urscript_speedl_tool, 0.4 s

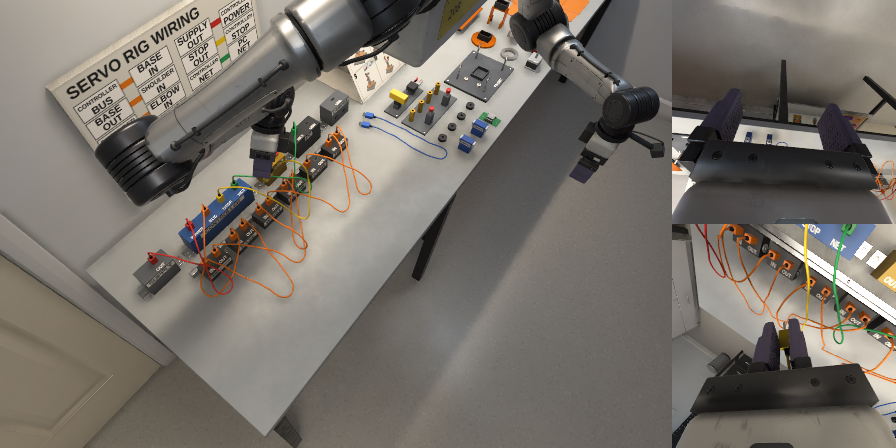R -164 769 601, -19 92 -35, -1 36 93, 15. L 594 816 660, 0 100 0, -61 0 -79, 94. Base. Camera 1760, 0 86 51, 100 0 0

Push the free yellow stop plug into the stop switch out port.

speedl(in_tool([0.069, 0.194, -0.024, -0.34, -0.17, 0.62]), a=5) # right
rq_move(255) # right
speedl(in_tool([0.000, 0.000, 0.000, 0.00, 0.00, 0.00]), a=5) # left
rq_move(0) # left
set_base([0.000, 0.000, 0.000])
